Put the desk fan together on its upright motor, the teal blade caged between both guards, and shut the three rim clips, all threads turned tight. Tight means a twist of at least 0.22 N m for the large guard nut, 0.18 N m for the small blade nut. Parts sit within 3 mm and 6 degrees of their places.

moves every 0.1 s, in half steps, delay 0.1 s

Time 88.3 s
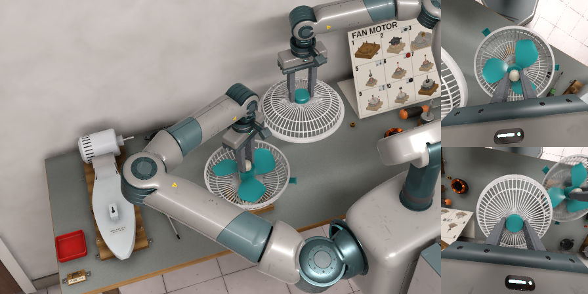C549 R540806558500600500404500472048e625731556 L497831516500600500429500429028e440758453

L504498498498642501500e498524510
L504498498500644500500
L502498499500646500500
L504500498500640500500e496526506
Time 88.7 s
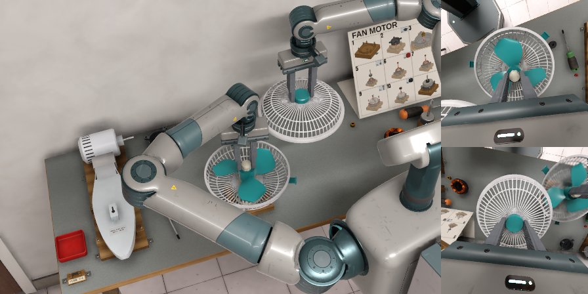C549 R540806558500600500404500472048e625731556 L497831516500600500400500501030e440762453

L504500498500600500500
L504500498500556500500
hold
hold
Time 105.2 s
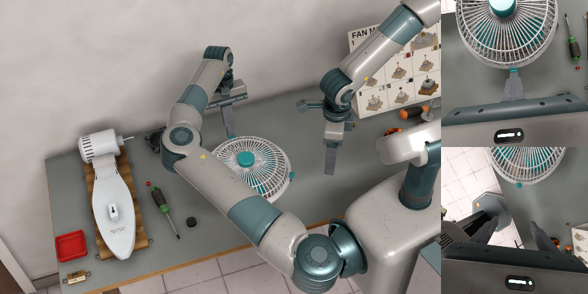C549 R555811503499600500522500597090e624701528 L486837551507597477404500470000e459771483

L503480501
L499472516
L495458522
L494446528500500500540
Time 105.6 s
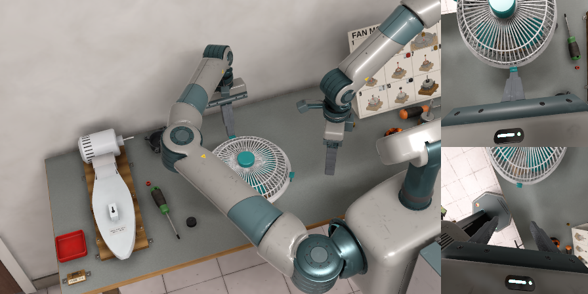C549 R555811502499600500522500598090e624701528 L486836552507597477404500471000e460770484

L489432541505500502540
L486416556515500504540e539452521
L481410574527500509540
R503498496 L479412584535500512531
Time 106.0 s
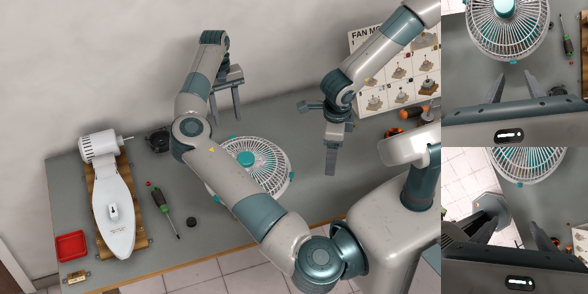C549 R555811502499600500522500598090e624702528 L484825558507597479404500471059e466765488

L480428577535500512500
L484446562527500509500
L489468537517500507500
hold
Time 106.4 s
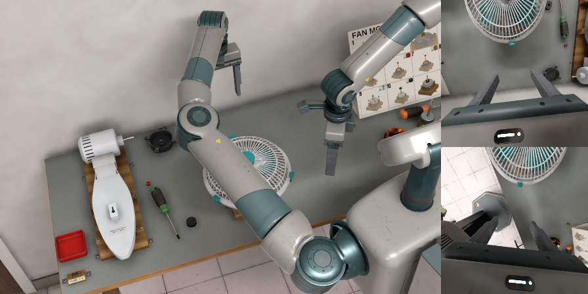C549 R555811502499600500522500598090e624701528 L481813571501600496404500471090e470758490

hold
hold
L501498497502500499500
hold
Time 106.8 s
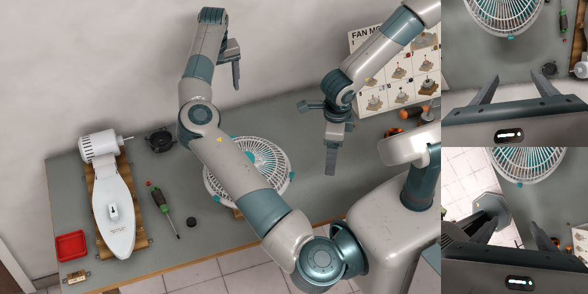C549 R555811502499600500522500598090e624702528 L480811573499600500404499471090e471757490

hold
hold
hold
hold
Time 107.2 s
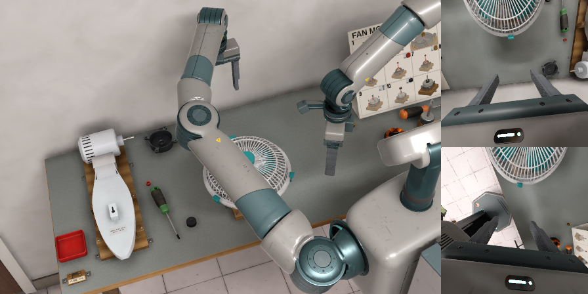C549 R555811502499600500522500598090e624702528 L480811573500600501404500471090e470757489

hold
hold
hold
hold
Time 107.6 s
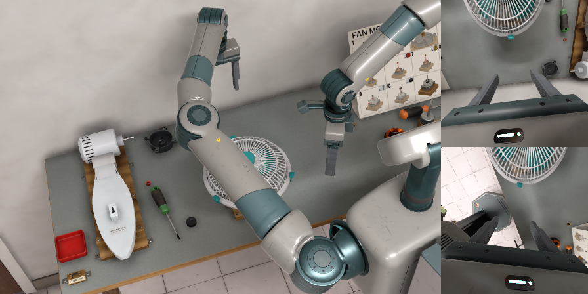C549 R555811502499600500522500598090e624702528 L480811573500600500404500471090e470757489

hold
hold
hold
hold
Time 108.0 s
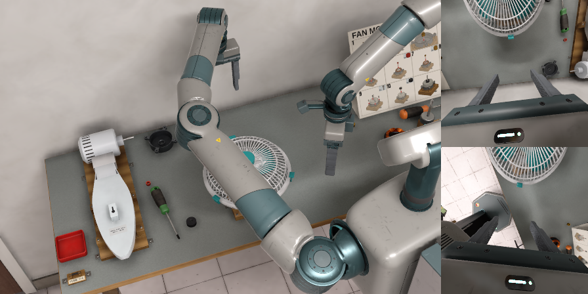C549 R555811502499600500522500598090e624702528 L480811573500600500404500471090e470757489

done
